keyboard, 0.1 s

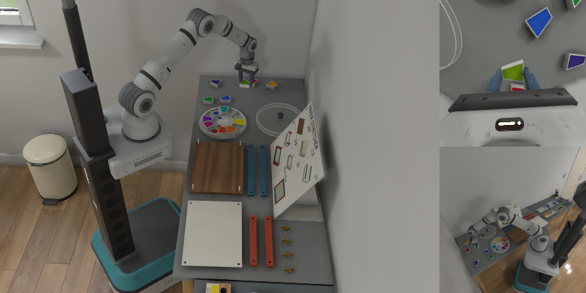R 146 1331 1858, 1 100 1, -89 0 46, 46. Base. Camera 1414, 1 69 72, 100 -1 0

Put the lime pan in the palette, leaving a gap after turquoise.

> a4 r1 s15 e10 x8
